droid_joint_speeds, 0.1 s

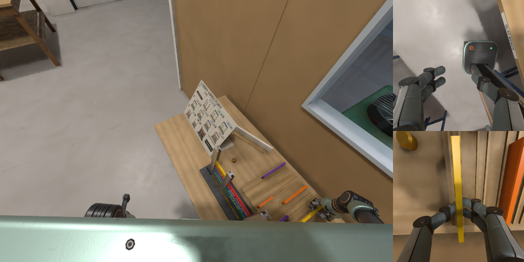R joints -11 42 48 57 -51 -66, 234 -609 56, 0 0 -100, 86 51 0, 6, tips 0 -11 145, 12 12 146, -12 12 146. L joints -51 4 139 1 -87 91, 152 251 241, 0 3 -100, -4 -100 -3, 49, tips 0 34 146, 12 -32 146, -12 -32 146. Torso joints 923. Base. Camera 122 -1 942, 55 1 -83, 2 -100 0

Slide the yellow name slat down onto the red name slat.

[-0.65, 0.47, 1.16, 0.10, -0.24, 0.53, 1.00, 0.000, 0.000, 0.000, 0.000, 0.000, 0.000, 0.000, 0.000, 0.000, 0.02, 0.00, -0.01, 0.00, -0.01, 0.00, 0.61, 0.000, 0.000, 0.000, 0.000, 0.000, 0.000, 0.000, 0.000, 0.000, 0.000, 0.000, 0.000, 0.00]
